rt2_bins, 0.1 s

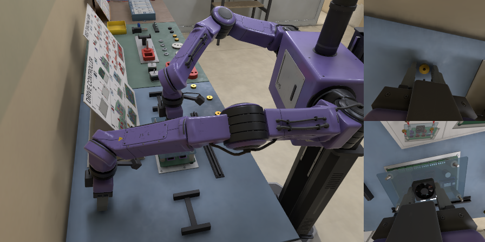R 506 75 75, 0 0 -100, 24 -97 0, 52. L 699 316 16, 17 5 -98, 24 -97 0, 40. Base. Camera 478 766 696, 0 -77 -64, -100 -2 3

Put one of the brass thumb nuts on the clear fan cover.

0 128 128 128 128 128 128 142 128 128 128 128 128 128 255 128 128 128
